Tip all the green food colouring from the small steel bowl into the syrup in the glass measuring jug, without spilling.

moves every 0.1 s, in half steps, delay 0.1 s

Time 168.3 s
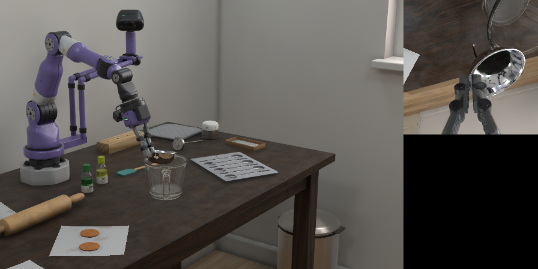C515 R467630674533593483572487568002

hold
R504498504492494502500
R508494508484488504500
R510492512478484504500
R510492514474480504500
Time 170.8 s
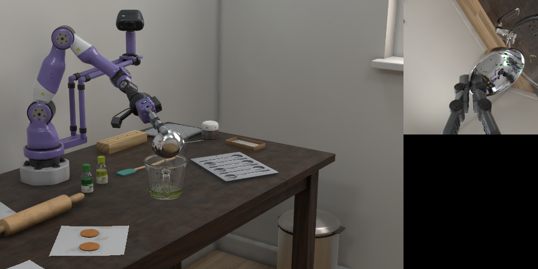C515 R476621691554538425509586551002

R502496520468488501500
R500498520468488501500
R498498518472490500500
R498498514478494500500
R500500508488496500500
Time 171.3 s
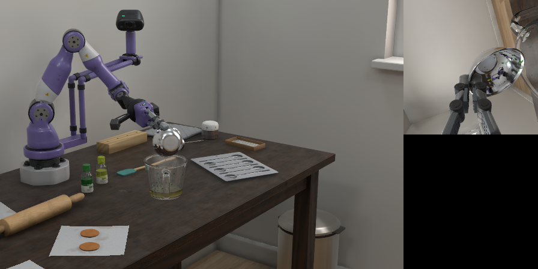C515 R476620696561517423505597526002

R500502502496498500500
hold
R500500500
hold
hold
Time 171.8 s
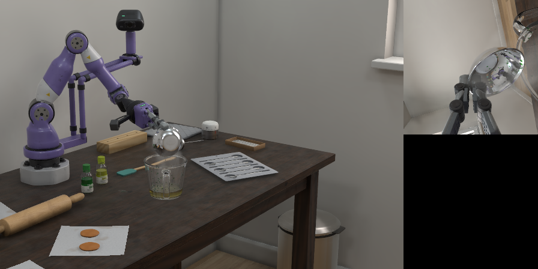C515 R476620696562516423504597524002

hold
hold
hold
hold
R500500494510504500500
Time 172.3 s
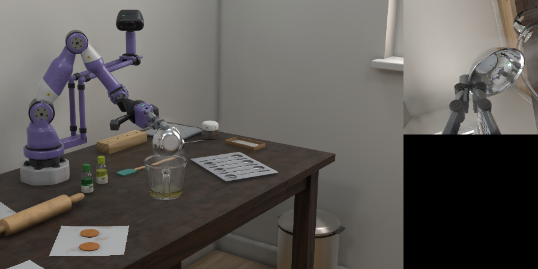C515 R476620696562516423504597524002

R502500486520508500500
R502500482528508500500
R502502480532510499500
R500504480534512499500
R498504480534514499500
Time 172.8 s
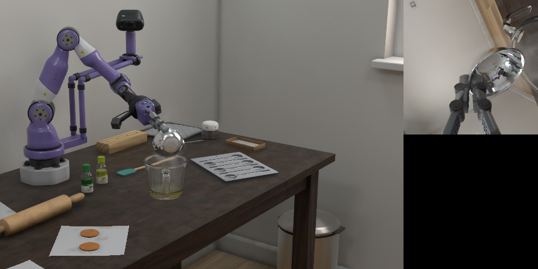C515 R476621691555536425508587548002

R498504480534514497500
R496506480532514497500
R496506480532514497500
R496506482532516497500
R494508484532518495500
